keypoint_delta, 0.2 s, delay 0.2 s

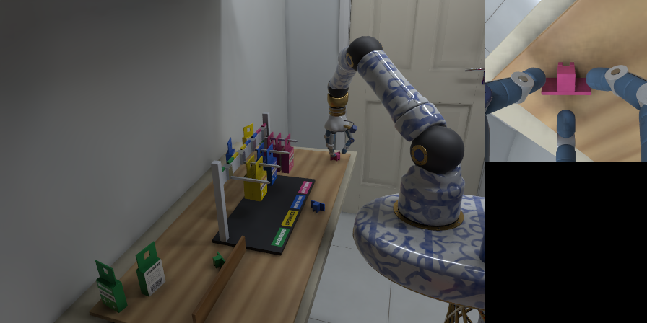R 316 624 1379, 0 100 0, -100 0 4, 42, tips 0 -29 147, 25 14 146, -26 15 146. Base. Camera 673, -3 42 91, 100 7 0

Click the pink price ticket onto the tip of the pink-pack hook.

R500511500486500501514500500t500508500i495497500m505497500 B500500500
